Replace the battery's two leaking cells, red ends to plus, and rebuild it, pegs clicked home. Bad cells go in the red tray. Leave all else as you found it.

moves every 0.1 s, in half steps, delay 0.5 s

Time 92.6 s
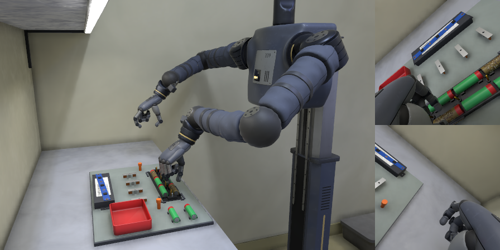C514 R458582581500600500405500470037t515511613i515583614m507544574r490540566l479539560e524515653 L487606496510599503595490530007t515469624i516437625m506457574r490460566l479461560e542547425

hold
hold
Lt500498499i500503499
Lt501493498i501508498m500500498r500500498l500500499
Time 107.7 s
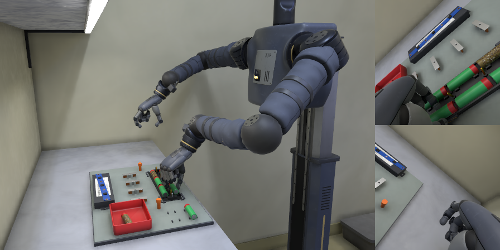C514 R458582581500600500405500470037t515511613i515583614m507544574r490540566l479539560e524515653 L487612496507600499595494530004t515466624i516438625m507455562r490458556l478459551e543552428

L500468500t501501500m499501512r500501510l501502509e474486516
L490462513501500503500t501496499i501504499m499501511r500501509l501502508e467488530
L481466531500500504500t501491498i501509498m500500506r500500505l500501504
L470478553498500510500t500501500i499500500m500500503r500500503l500500502
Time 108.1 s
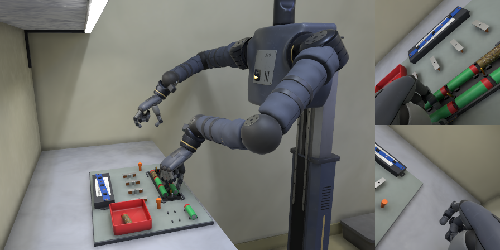C514 R458582582500600500405500470037t515511613i515583614m507544574r490540566l479539560e524515653 L487612496507600499595494530007t514467624i515435625m507455562r490458556l478459551e543552428

L461492566495500517500t500498500i500502500m500500501r500500501l500500501
L457500575496500520500t499507502i499496502m500500502e452508597
L457502575497500518500i500498501m500500501r500500501l500500501e456504599
L461504571497500518500t500504501e465504598
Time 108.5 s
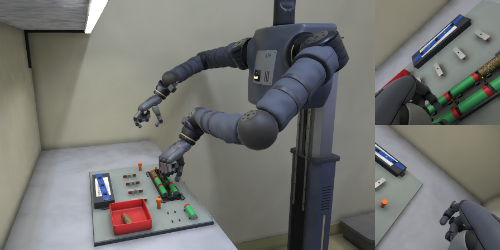C514 R459582581500600500405500470037t515511613i515583614m507544574r490540566l479539560e524515653 L486606499506600499595495530004t515466623i516437625m506457572r490459564l479461558e541550428

L467506562497502518500e474506591
L476512544499502513500
L483514526e496514559
L492510510e498512542
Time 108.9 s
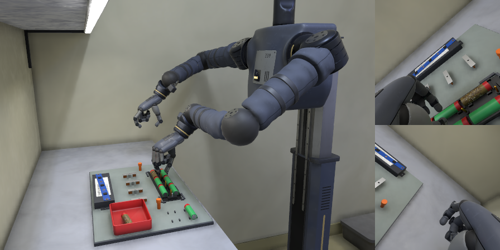C514 R458582582500600500405500470037t515511613i515583614m507544574r490540566l479539560e524515653 L477603514494600496595507530004t515466624i515438625m506457573r490459565l479461559e533551441

hold
hold
hold
hold
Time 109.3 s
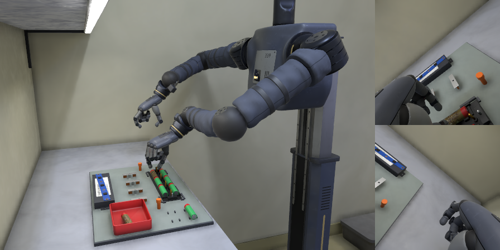C514 R458582582500600500405500470037t515511613i515583614m507544574r490540566l479539560e524515653 L469605526484599495594517529007t515469625i516437626m506457574r490460566l479461560e529552455

hold
L503518499e507518531
L503534499e517532537
L503538499e514526536
L501530496
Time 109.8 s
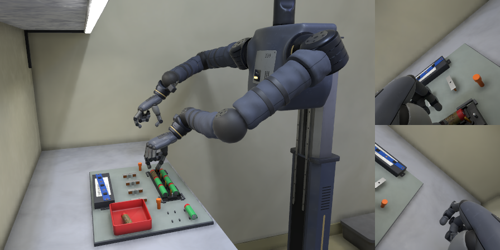C514 R458582581500600500405500470037t515511613i515583614m507544574r490540566l479539560e524515653 L469605527483598495594517529007t515469625i516437626m506457574r490460566l479461560e529554458

L501518496
hold
Lt500501500
Lt500499500i500505500
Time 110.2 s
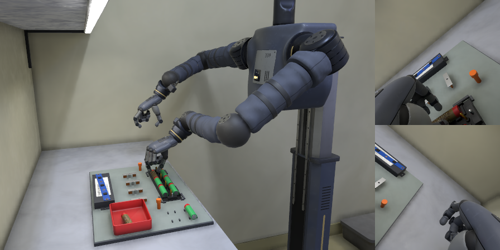C514 R458582582500600500405500470037t515511613i515583614m507544574r490540566l479539560e524515653 L469610527484599495594517529007t515469625i516437626m506457574r490460566l479461560e532558459

hold
Lt500497499i500503499
Lt501492498i501507497m500500498r500500498l500500498
Lt501491498m500500497r500500497
Lt501490497i502510497m500500497l501500497
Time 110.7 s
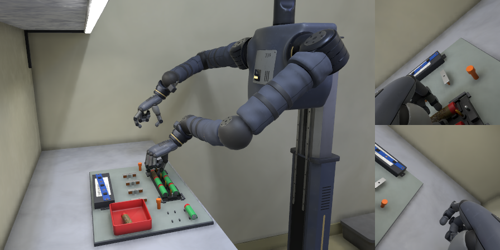C514 R458582582500600500405500470037t515511613i515583614m507544574r490540566l479539560e524515653 L469613527483598495594517529006t515468624i516437626m506457574r490460566l479461560e533559459

Lt501489497i502511497m500500497r500500497
Lt501488497i502513497m500500497r500500497l501499498
Li502514496m500500497l500500498
Lt501487496i502515495m500500497r500500497l500500498
L501502498t501485495i502516494m500500497l500500498
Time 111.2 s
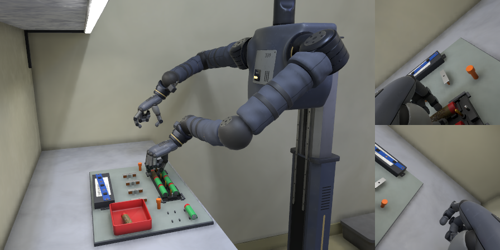C514 R458582582500600500405500470037t515511613i515583614m507544574r490540566l479539560e524515653 L469613527483598495594517529004t515466624i515438625m506456572r490459564l478461558e533559459

L501500498
Lt502483494i503517494m500500497r499499498l500499498
L501496496t502482493i503518493m500499498
L501494496
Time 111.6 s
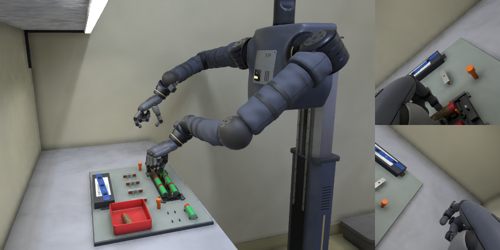C514 R458582582500600500405500470037t515511613i515583614m507544574r490540566l479539560e524515653 L469613527483598495594518529003t515466624i516439626m506456568r490460561l479461555e533559459

L501492498m500499498r500499498l500499499
L501492498
L501486498
L501480496
L501474496
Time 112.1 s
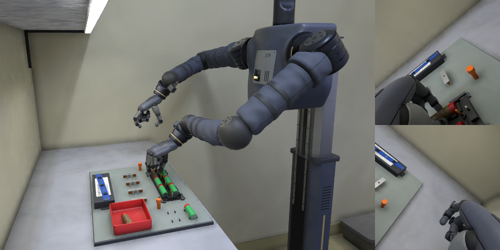C514 R458582582500600500405500470037t515511613i515583614m507544574r490540566l479539560e524515653 L469612527484599495594517529003t515466624i515439626m507456565r490459558l479460553e533559459

L501470498i503518493r500499499l500499499
L501476498
hold
hold
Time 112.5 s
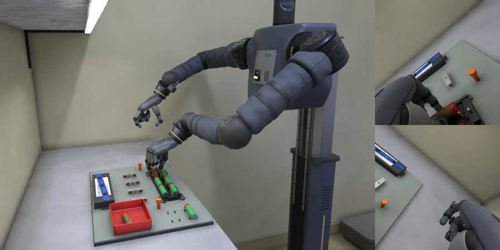C514 R458582582500600500405500470037t515511613i515583614m507544574r490540566l479539560e524515653 L469610528483598495594517529004t515466624i515439625m507455563r490458557l478459552e533559459

hold
L498500478500498500500
L494496455501498498500e494490489
L491496430503496497500e498486467
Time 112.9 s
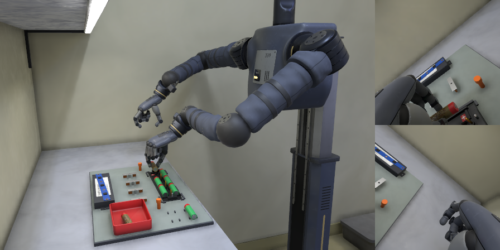C514 R458582582500600500405500470037t515511613i515583614m507544574r490540566l479539560e524515653 L469604527483598495594517529004t515466624i515439625m507455563r490457556l478458551e532557458

L489500414504496495500e504488457
L488502405505496493500e510488452
L487502404505494493500e512488453
L485502403505494493500e513486456
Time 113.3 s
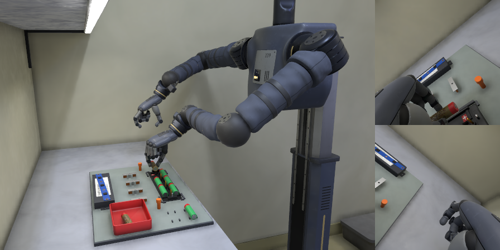C514 R458582582500600500405500470037t515511613i515583614m507544574r490540566l479539560e524515653 L469603526483598495594517529004t515466624i515439625m507455563r490457556l478458551e532557457

L487502402505496493500e514484458
L487502402504496495500e516484461
L487502402504494495500e514484465
L487502402504494495500e513482468
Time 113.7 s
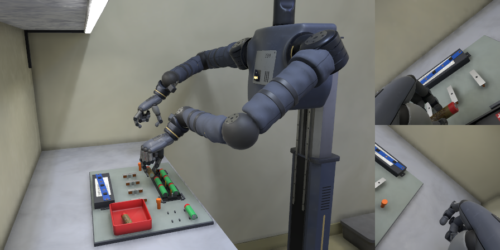C514 R458582581500600500405500470037t515511613i515583614m507544574r490540566l479539560e524515653 L466603509487599497594513532004t515466624i515439625m507455563r490457556l478458551e535554443

L487502404504496495500e511480472
L487504409504496495500e509482478
L488504416504496495500
L492502434501496496500
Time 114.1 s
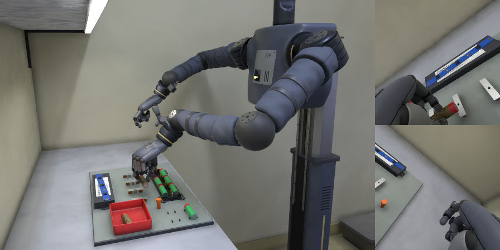C514 R458582582500600500405500470037t515511613i515583614m507544574r490540566l479539560e524515653 L463603488492600500593508536004t515466624i515439625m507455563r490457556l478458551e541551429

L496502457501498498500
L498502478
hold
hold
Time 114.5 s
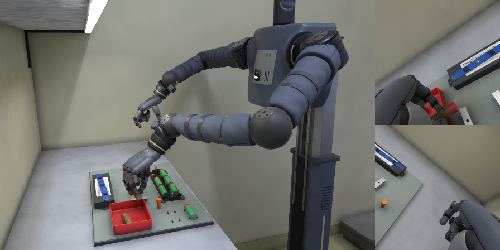C514 R458582582500600500405500470037t515511613i515583614m507544574r490540566l479539560e524515653 L460603467496600503592503540004t515466624i515439625m507455563r490457556l478458551e547546419

L501502498
hold
L500510500502498501500
L499526502504498500500
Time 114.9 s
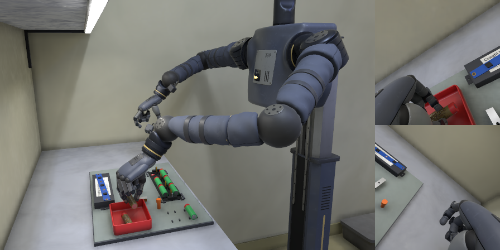C514 R458582581500600500405500470037t515511613i515583614m507544574r490540566l479539560e524515653 L459603457498600504591500542004t515466624i515439625m507455563r490457556l478458551e550545416

L499534502504498500500
L497530501
L500524500
L501522498
L501518498501500503500
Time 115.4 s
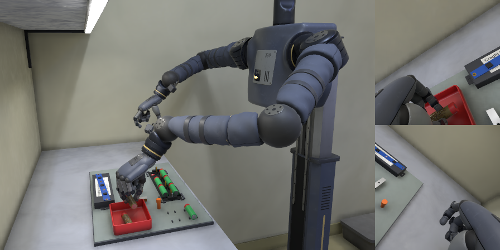C514 R458582581500600500405500470037t515511613i515583614m507544574r490540566l479539560e524515653 L459604458497600504591501542004t515466624i515439625m507455563r490457556l478458551e550545416

hold
Lt501491497i502509497
Lt499500500i500501500
Lt500501500i500499500
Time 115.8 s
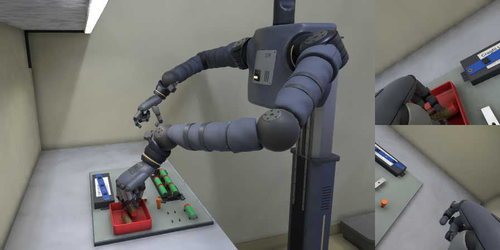C514 R458582582500600500405500470037t515511613i515583614m507544574r490540566l479539560e524515653 L459610458498600506590499543004t515466624i515439625m507455563r490457556l478458551e550548418

Lt500502500i499497500
Lt501503500i500496500
Lt501506500i500495500m500500502r500501502l500501501
Lt500505500m500500504r500503503l501502505
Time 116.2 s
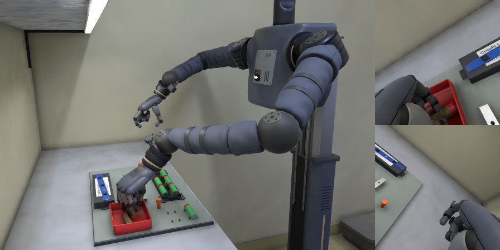C514 R458582582500600500405500470037t515511613i515583614m507544574r490540566l479539560e524515653 L458612458497600507590500543004t515466624i515439625m507455563r490457556l478458551e550549418

Lm500500505r500502506l500501503
Lm500500505r500501504l501502505
Lt500501500m500501507l500500503
Lm500502504r500500502l500500503
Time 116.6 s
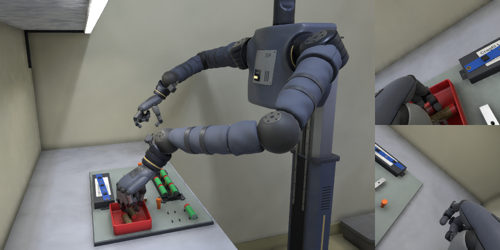C514 R458582582500600500405500470037t515511613i515583614m507544574r490540566l479539560e524515653 L458612458497600507590500543008t515469624i515436626m507455563r490457556l478458551e550549418

Lm500501504r500500502l500500502
Lr500500502
Lr500500502
Lr500500502l501500501
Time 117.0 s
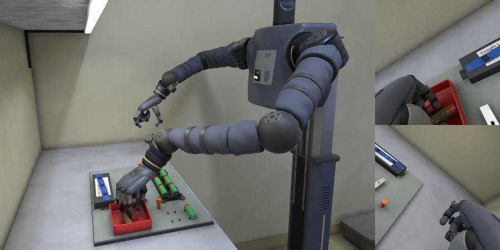C514 R458582582500600500405500470037t515511613i515583614m507544574r490540566l479539560e524515653 L458612458497600507590500543015t515474624i515432626m507455568r490460561l478460555e550549418

L501490498r500500502
L501468498e480482503
L514458497t500498500i500504499l500501501
L535460499499502497500t501492499i501509498m500500499r500500499l500501499
L560476500499506497500t500497499i500504499m499500500r500500501l500501500
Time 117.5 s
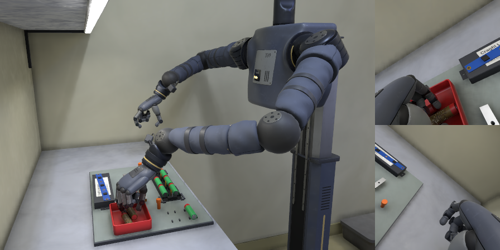C514 R458582582500600500405500470037t515511613i515583614m507544574r490540566l479539560e524515653 L458612458497600507590500543015t515474624i515432626m507457574r490460564l478460558e550549418

L584492499496508499500t500501500i499498500m499500501
L600506499494510498500i499495501r500500501l500500501
L603508502494510498500e540498475
L601512501497510497500e539496479
